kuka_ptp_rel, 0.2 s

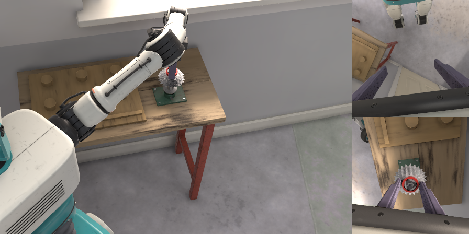R joints 34 125 -82 75 -46 63 -96, 97 -749 149, 1 0 -100, 60 -80 1, 51. L joints 141 3 -106 79 -38 91 -111, 371 -37 394, 0 0 -100, 0 100 0, 128. Torso joints 332. Camera -546 211 1403, 32 -51 -80, -79 -61 7

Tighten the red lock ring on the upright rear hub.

R: PTP_REL {A1 4.13, A2 -0.38, A3 0.04, A4 0.21, A5 -4.56, A6 1.91, A7 -21.48}
